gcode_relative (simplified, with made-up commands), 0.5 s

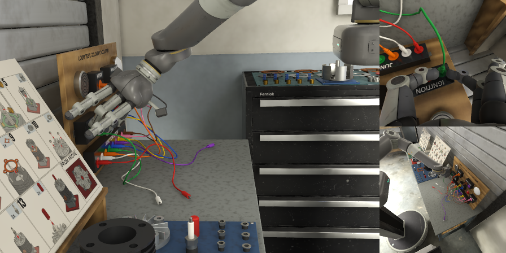R 722 211 156, 61 34 -71, -11 93 36, 14, tips 0 -20 158, 30 114 166, 0 18 160, -30 116 164. Base. Camera 275 1131 411, 22 -94 -24, -97 -22 -3

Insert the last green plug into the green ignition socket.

G91 G1 X1.3 Y3.4 Z-11.7 A0.6 B-7.8 C2.8 S4.3
M100 (thumb) 0.0 5.7 -1.0
M100 (index) 0.0 6.0 -4.5
M100 (middle) 0.0 -5.1 0.1
M100 (ring) 0.0 3.1 -3.3
